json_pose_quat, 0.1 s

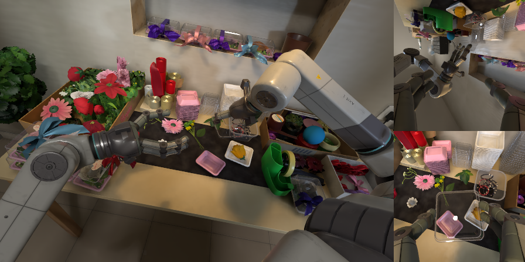R 442 -462 194, 45 -24 -86, -45 -89 1, 78, tips 0 -51 145, 12 43 147, -12 46 147. L 462 -247 252, -18 -98 1, 98 -18 0, 95, tips 0 57 145, 12 -55 147, -12 -56 147. Camera 190 -57 582, 50 -50 -71, -60 -79 14
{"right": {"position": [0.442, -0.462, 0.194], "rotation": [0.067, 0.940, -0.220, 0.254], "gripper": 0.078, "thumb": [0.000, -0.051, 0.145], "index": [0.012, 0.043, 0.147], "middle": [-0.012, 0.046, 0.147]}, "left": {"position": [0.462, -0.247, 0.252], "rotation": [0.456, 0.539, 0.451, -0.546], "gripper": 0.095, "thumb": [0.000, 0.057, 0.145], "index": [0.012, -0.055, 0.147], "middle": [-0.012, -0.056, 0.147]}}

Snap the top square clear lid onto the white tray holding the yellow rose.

{"right": {"position": [0.432, -0.477, 0.176], "rotation": [0.085, 0.918, -0.297, 0.248], "gripper": 0.063, "thumb": [0.000, -0.047, 0.146], "index": [0.012, 0.040, 0.147], "middle": [-0.012, 0.043, 0.147]}, "left": {"position": [0.456, -0.225, 0.260], "rotation": [0.455, 0.540, 0.450, -0.548], "middle": [-0.012, -0.056, 0.146]}}
